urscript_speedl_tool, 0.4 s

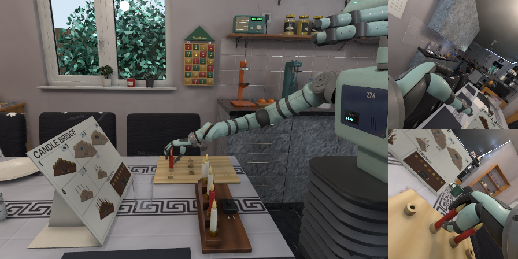R -94 396 982, -42 91 1, -91 -42 2, 29, tips 13 19 104, 20 60 105, 6 60 105. L 165 -40 324, -87 15 47, 48 4 88, 81, tips 13 10 103, 18 -89 104, 3 -89 105. Base. Camera 464, 0 26 97, 100 -2 0

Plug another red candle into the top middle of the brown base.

speedl(in_tool([0.000, -0.009, 0.018, 0.00, 0.00, 0.00]), a=5) # right
rq_move(166) # right
set_thumb([0.000, 0.002, 0.000]) # right
set_index([0.000, -0.004, 0.000]) # right
set_middle([-0.001, -0.004, -0.001]) # right
speedl(in_tool([0.000, 0.000, 0.000, 0.00, 0.00, 0.00]), a=5) # left
rq_move(0) # left
set_thumb([0.000, 0.000, 0.000]) # left
set_index([0.000, 0.000, 0.000]) # left
set_middle([0.000, 0.000, 0.000]) # left
set_base([0.000, 0.000, 0.000])
